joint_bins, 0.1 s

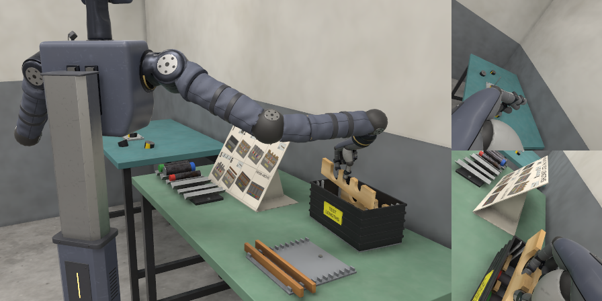R joints -28 60 56 52 96 -94 -92, 244 -714 203, 6 4 -100, 82 57 7, 10, tips 15 29 124, 15 63 125, 7 45 63, -10 43 56, -22 41 51. L joints 20 35 13 132 38 -71 92, 546 288 511, 68 -69 -24, -72 -70 -1, 96, tips 15 12 123, 21 -106 124, 4 -106 125, -13 -107 122, -28 -104 102. Torso joints 879. Base. Camera -1130 -738 637, 93 28 -26, 28 -96 -1

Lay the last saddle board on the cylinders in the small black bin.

128 128 128 129 128 128 128 0 128 128 128 128 128 128 128 128 128 128 128 128 128 128 128 128 128 128 128 128 128 128 255 128 128 128 128 128 128 128 128 128 128 128 128 128 128 128 128 124 128 131
